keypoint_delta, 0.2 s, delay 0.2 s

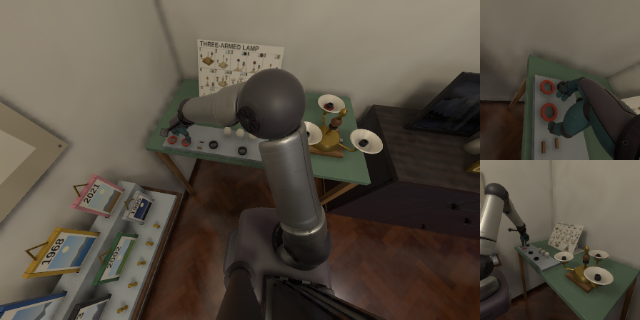R -255 573 454, 0 100 0, -77 0 64, 54, tips 15 12 124, 24 81 125, 7 81 126, -10 40 66, -21 39 59. Base. Camera 1427, 0 87 50, 100 0 0

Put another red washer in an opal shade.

R500523500504501497497501503t500500500i500501500m500500500l500500500 B500500500
